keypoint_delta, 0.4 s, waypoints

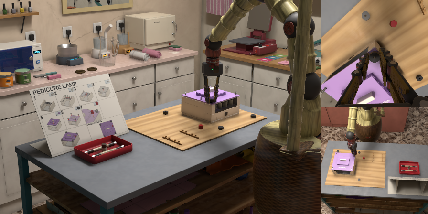R 249 706 2269, 0 100 2, -99 0 -15, 25. Base. Camera 844, 0 31 95, 100 0 0

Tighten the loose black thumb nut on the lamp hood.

R501501500481500461516499532 B500500500
